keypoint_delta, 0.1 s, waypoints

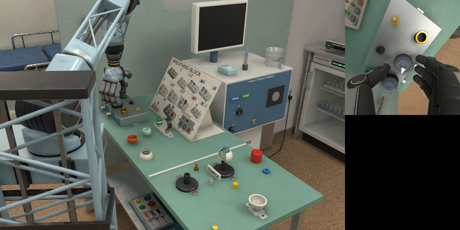R -286 695 1585, 0 100 0, -52 0 -85, 64, tips 0 -44 176, 30 42 178, 0 43 178, -30 42 178. Base. Camera 790, 0 45 89, 100 0 0

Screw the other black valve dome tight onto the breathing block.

R498506500463500516539500483t500500500i500500500m500500500r500500500 B500500500
